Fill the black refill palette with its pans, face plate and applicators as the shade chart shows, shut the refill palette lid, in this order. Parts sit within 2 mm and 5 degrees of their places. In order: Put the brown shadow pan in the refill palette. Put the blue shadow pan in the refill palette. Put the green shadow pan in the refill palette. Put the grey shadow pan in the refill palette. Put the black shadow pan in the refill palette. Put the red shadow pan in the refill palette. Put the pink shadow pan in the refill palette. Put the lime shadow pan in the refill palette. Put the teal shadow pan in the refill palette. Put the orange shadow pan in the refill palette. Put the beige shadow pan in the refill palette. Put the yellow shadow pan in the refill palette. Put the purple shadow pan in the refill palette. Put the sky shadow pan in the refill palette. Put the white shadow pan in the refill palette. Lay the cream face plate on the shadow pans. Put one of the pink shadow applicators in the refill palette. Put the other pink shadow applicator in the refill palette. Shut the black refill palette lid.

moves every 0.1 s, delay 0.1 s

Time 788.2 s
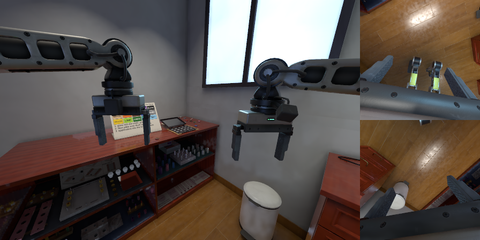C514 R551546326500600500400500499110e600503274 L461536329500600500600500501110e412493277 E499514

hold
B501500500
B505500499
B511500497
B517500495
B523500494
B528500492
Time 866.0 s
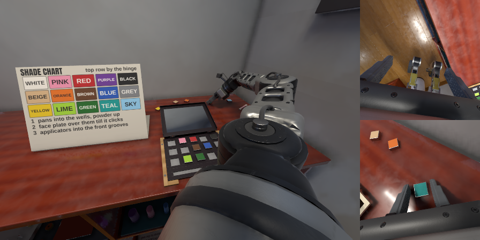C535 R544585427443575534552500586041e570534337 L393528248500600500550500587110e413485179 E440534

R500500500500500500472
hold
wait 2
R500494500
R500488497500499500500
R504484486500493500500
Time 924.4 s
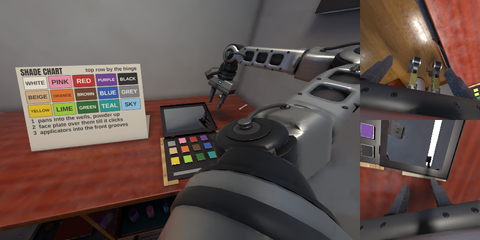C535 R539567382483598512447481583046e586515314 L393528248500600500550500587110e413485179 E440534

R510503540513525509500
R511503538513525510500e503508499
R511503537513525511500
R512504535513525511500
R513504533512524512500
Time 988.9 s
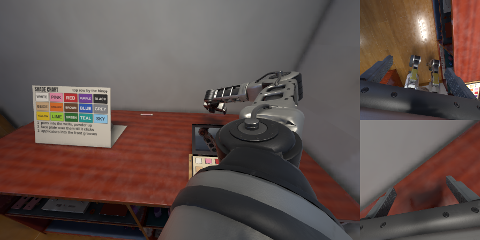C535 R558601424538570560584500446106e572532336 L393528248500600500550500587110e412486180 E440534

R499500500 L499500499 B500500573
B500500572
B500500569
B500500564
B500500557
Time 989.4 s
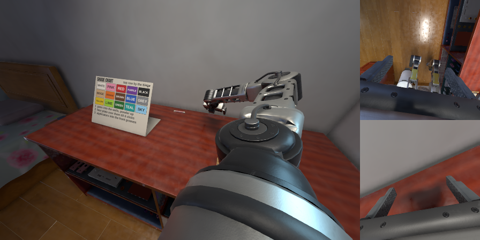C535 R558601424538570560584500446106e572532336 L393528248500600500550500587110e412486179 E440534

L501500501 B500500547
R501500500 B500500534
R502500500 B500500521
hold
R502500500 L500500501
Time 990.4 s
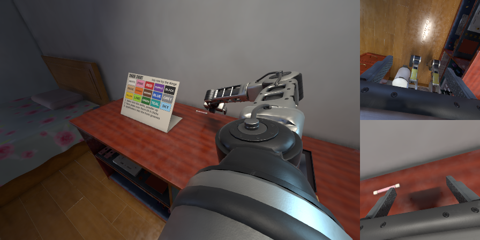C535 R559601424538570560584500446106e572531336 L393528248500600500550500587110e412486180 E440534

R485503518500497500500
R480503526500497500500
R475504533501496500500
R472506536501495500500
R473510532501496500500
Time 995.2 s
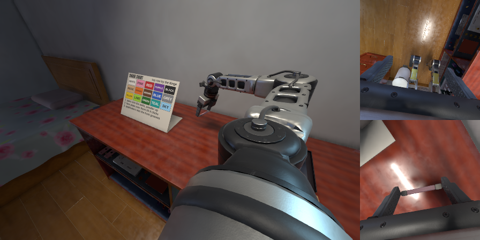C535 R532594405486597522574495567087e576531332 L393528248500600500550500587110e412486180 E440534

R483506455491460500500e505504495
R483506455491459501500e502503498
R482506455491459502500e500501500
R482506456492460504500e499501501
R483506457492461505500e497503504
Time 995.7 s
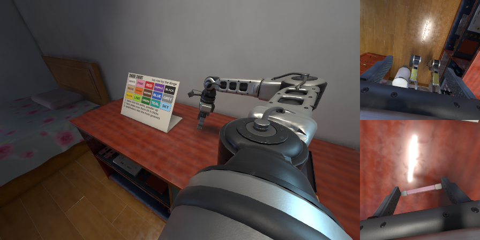C535 R523597381480598493507508599087e579532329 L393528248500600500550500587110e412486180 E440534

R484506457491461505500
R484506457491461506500
R486506457490462508500
R487504458490462509500
R488504458489463509500
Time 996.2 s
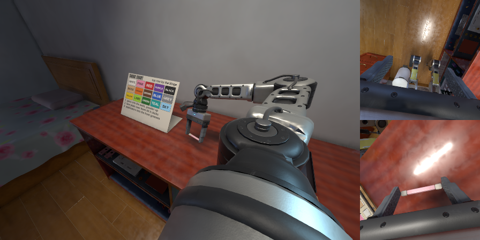C535 R514601357485592464437519575087e576533332 L393528248500600500550500587110e412486180 E440534

R488504458488464510500e487506513
R490504458487465511500
R492503459486466512500
R493502462486470511500
R495501466487474510500
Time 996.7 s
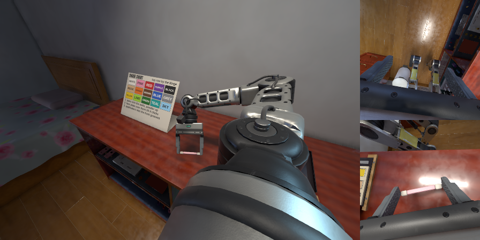C535 R508602334502579439402512513087e569535338 L393528248500600500550500587110e412486180 E440534

R497501476490482507500
R498501486494489504500
R499500493497495502500
R500500498
hold
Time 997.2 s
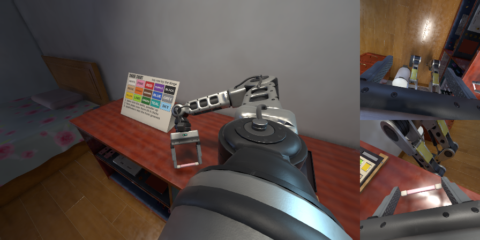C535 R506603322514569429402500481087e562536343 L393528248500600500550500587110e412486180 E440534

hold
B500500497
B500500487
B500500473
R501500500 L501500501 B500500460
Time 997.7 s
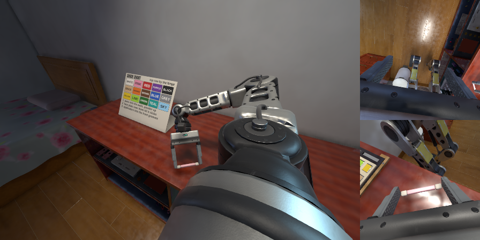C535 R507603322513569429402500482087e561536343 L393528248500600500550500587110e413486179 E440534

B500500449
L500500501 B500500440
L500500501 B500500432
B500500428
R501500500 B500500427
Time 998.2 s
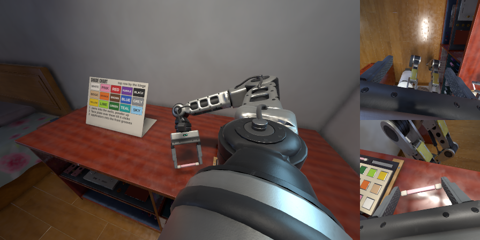C535 R507603322513569429402500482087e560536344 L393528248500600500550500587110e414486177 E440534

B500500428
B500500432
B500500439
B500500449
R499500500 B500500460
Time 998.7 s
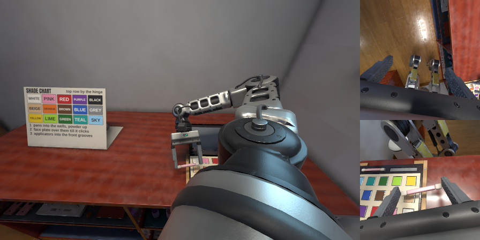C535 R507603322513569429402500482087e561536343 L393528248500600500550500587110e413486178 E440534

B500500472
L500500499 B500500486
R499500500 L500500498
hold
L499500500
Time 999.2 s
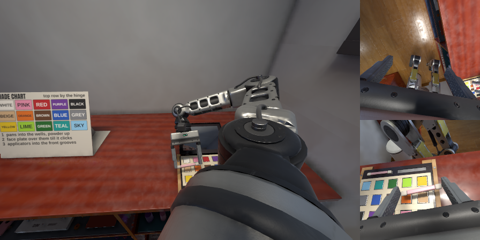C535 R507603322513569429402500482087e563536342 L393528248500600500550500587110e412486180 E440534

hold
hold
R500500499
R503501495500501500500
R506503489500502500500
R512505478500504500500
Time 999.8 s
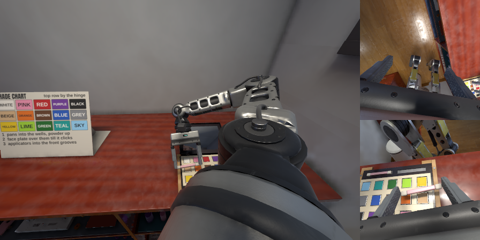C535 R507603321513569429402500482087e563536342 L393528248500600500550500587110e412486180 E440534

R517508470500506499500
R518512467500506499500
R516515470500506500500
R511514480500505500500
R506511490500503500500
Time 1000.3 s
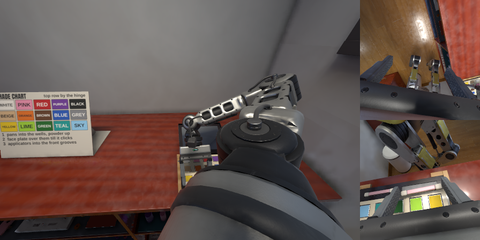C535 R515609306507569428400501492087e572533336 L393528248500600500550500587110e412486180 E440534

R503507496
hold
hold
hold
R499501501
R499502501
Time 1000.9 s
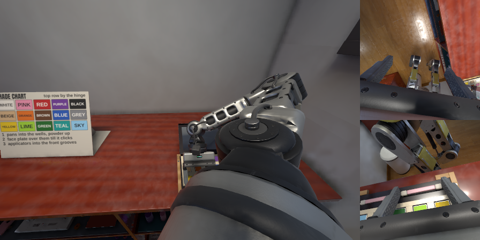C535 R517612303505569428400501494087e573532335 L393528248500600500550500587110e412486180 E440534

R500503500
R500504500
R500504500
hold
R500501500
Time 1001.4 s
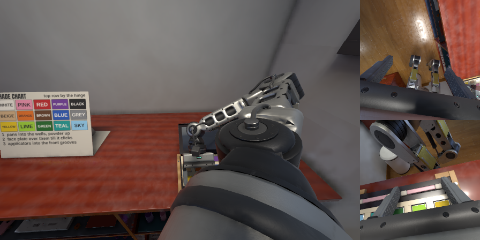C535 R517614304505569428400501494087e572533336 L393528248500600500550500587110e412486180 E440534

hold
hold
R500501500500500499510
R500501500500500499506
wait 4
R500495500
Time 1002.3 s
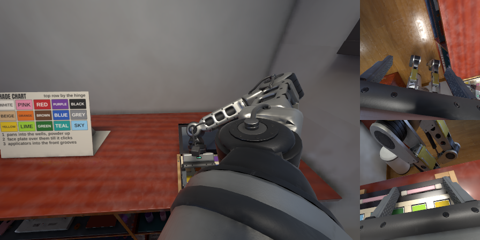C535 R516613304505569428400501494093e572533336 L393528248500600500550500587110e412486180 E440534

R500488501
R497482501500503499500
R492479501499508497500e508500492
R481477502496517492500e502503497
R469477504493525487467e498503503
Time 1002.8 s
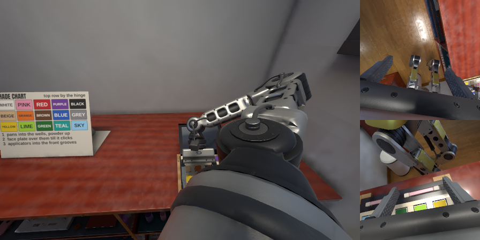C535 R515606304502569427400503500093e575532333 L393528248500600500550500587110e412486180 E440534

R463475506490530483500
R461474507488533482500
R461474508486533481500
R461475509483533481500
R462477512481532481500
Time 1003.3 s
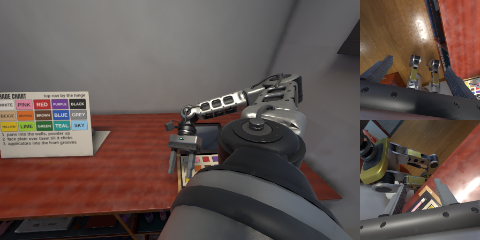C535 R495593307479557420421537548060e572533336 L393528248500600500550500587110e412486180 E440534

R463479514480530481500
R464481516479528481500
R464482518477528481500
R464485520476527481500
R465487523475526482500
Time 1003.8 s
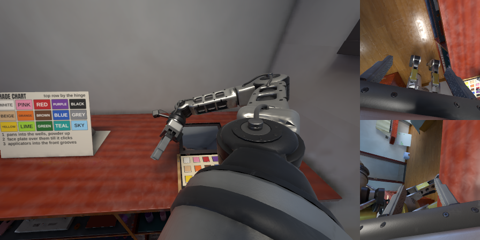C535 R475581315451538422474579555060e567534340 L393528248500600500550500587110e412486180 E440534

R466489525473526482500
R467491527472525482500
R467494529471524483500
R467496530470523484500
R468498531469522485500
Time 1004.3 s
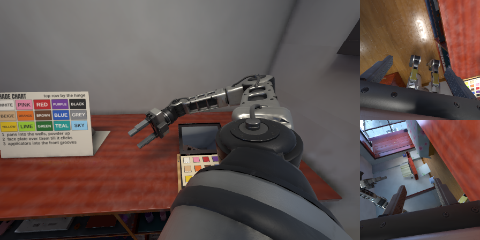C535 R456576330427522436523597507060e560536344 L393528248500600500550500587110e412486180 E440534

R468500532468521485500
R468501533467521486500
R469502533466520487500
R469502532465519489500e480504508
R468502532463518490500e476503508
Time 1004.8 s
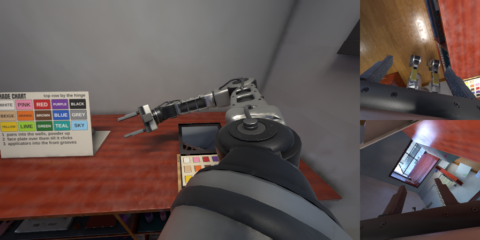C535 R438575347410512459537571439060e550539349 L393528248500600500550500587110e412486180 E440534

R467501531462517491500
R466501529461516492500
R465498527460515494500
R465494524460514496500
R466492520462512498500
